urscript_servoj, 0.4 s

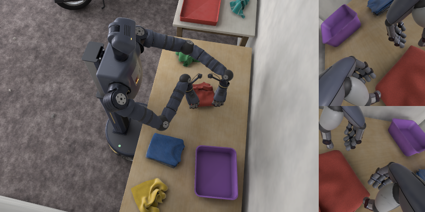R joints 45 0 -69 90 13 -114 115, 477 51 849, -2 17 -99, 67 -73 -13, 30, tips 15 24 124, 21 69 125, 4 69 125, -12 70 122, -28 72 109. L joints 69 16 -75 45 98 -75 -67, 613 90 850, -10 14 -99, 4 99 14, 30, tips 15 -25 124, 21 -69 125, 4 -69 125, -12 -70 122, -28 -72 109. Torso joints 717. Base. Camera 453 -776 2382, -12 44 -89, 98 21 -2
servoj([0.7883, -0.0005, -1.2128, 1.5760, 0.2343, -1.9947, 2.0098]) # right
rq_move(177) # right
set_thumb([0.015, 0.024, 0.124]) # right
set_index([0.021, 0.069, 0.125]) # right
set_middle([0.004, 0.069, 0.125]) # right
set_ring([-0.012, 0.070, 0.122]) # right
set_little([-0.028, 0.072, 0.109]) # right
servoj([1.1993, 0.2730, -1.3034, 0.7917, 1.7175, -1.3080, -1.1734]) # left
rq_move(176) # left
set_thumb([0.015, -0.025, 0.124]) # left
set_index([0.021, -0.069, 0.125]) # left
set_middle([0.004, -0.069, 0.125]) # left
set_ring([-0.012, -0.070, 0.122]) # left
set_little([-0.028, -0.072, 0.109]) # left
set_torso([0.717])
set_base([0.000, 0.000, 0.0000])

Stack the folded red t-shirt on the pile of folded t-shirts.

servoj([0.7839, -0.0099, -1.2058, 1.5577, 0.2292, -2.0008, 2.0246]) # right
rq_move(176) # right
set_little([-0.027, 0.072, 0.109]) # right
servoj([1.1951, 0.2665, -1.3031, 0.7861, 1.7140, -1.3024, -1.1752]) # left
set_index([0.021, -0.070, 0.125]) # left
set_middle([0.004, -0.070, 0.125]) # left
set_base([0.000, 0.000, 0.0004])
